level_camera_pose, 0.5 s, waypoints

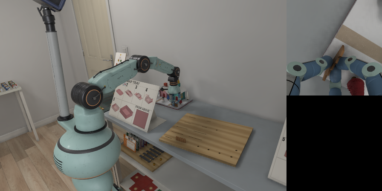R 169 664 1413, -1 100 -2, 70 2 71, 5, tips 0 -11 147, 8 6 145, -7 6 146. Base. Camera 701, -4 38 93, 99 10 0
R542666603499600498570502571005t500500500i500500500m500500500 B500500500

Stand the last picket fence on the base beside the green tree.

R542662602497600498570503572039t500484499i516508501m483507500
